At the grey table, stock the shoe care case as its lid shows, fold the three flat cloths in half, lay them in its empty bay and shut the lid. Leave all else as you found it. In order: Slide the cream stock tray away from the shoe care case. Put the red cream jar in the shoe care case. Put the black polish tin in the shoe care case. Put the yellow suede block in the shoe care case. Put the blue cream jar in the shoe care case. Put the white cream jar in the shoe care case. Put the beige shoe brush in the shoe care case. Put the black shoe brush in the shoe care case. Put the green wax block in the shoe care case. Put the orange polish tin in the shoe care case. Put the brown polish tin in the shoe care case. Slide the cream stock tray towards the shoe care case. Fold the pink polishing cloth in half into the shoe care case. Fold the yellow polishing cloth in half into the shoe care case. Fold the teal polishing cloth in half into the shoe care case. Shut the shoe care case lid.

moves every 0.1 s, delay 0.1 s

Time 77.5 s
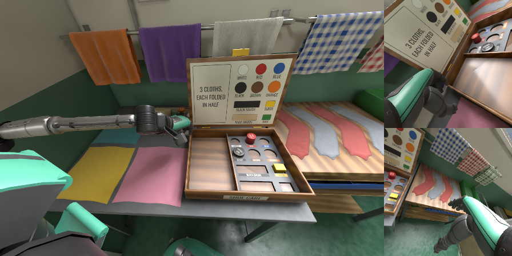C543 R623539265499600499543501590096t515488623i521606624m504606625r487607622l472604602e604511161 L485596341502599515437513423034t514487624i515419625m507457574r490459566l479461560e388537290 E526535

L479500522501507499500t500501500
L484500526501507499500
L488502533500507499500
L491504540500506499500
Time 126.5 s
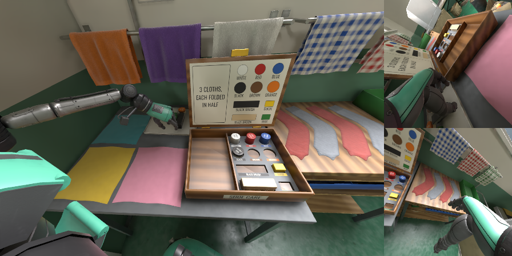C543 R623539265499600499543501590096t515488623i521606624m504606625r487607622l472604602e604511161 L467600363510596527402504520029t515484625i515423625m506456574r490460566l479461560e389537293 E526535

L504511543502495500500e523502526
L506509543502496500500e526505526
L509512541501498500500e530508526
L513512539501499500500e534508526
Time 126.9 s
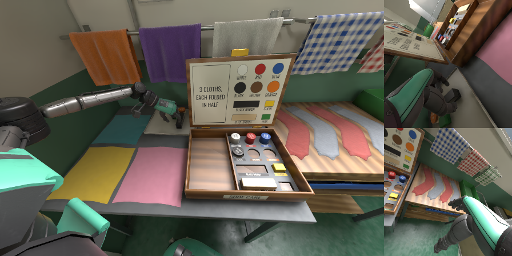C543 R623539265499600499544501590096t515488623i521606624m504606625r487607622l472604602e604511161 L469604381508595529401504515029t515484625i515423625m506456574r490460566l479461560e399539304 E526535

L515515534
L512517524
L506519514
L502517507
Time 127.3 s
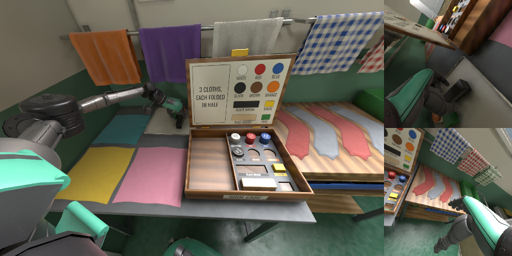C543 R623539265499600499543501590096t515488623i521606624m504606625r487607622l472604602e604511161 L474611394508595529401504514029t515484625i515423625m506456574r490460566l479461560e413543314 E526535

L500514503
L500508501
hold
hold
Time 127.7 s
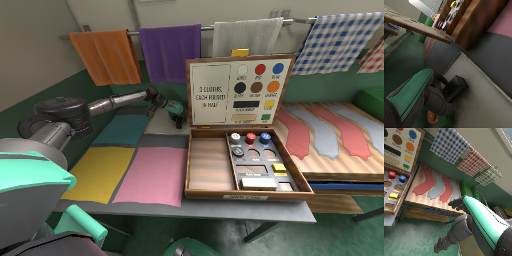C543 R623539265499600499543501590096t515488623i521606624m504606625r487607622l472604602e604511161 L474616396508595529401504514029t515484625i515423625m506456574r490460566l479461560e417547315 E526535

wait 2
L501499501t500496500i500503500
L502498501501499500500t500491499i500508499m500500498r500500498l500499498
L502497501t500498500i500501500m500501500r501500500l500499500
L501497501t500491499i500508499m500500499r500500499l500500499
